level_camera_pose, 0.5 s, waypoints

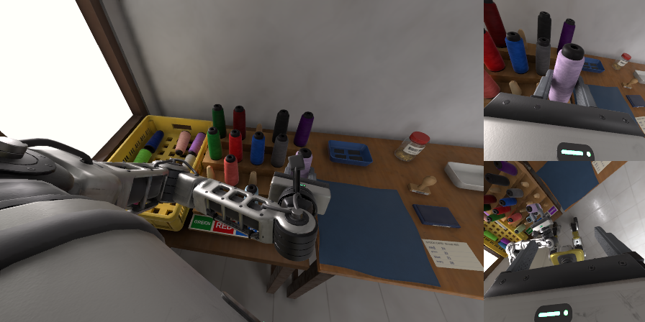R 260 14 176, 0 100 0, 83 0 -56, 110. L 144 363 296, 30 35 89, 95 -3 -31, 42. Base. Head 34 48. Camera 585, 0 74 67, 100 0 0
R565503294500600500583500444110 L536591324530535589595497469042 B500500500 E500500

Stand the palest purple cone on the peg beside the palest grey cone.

L542604317531526591595500467033
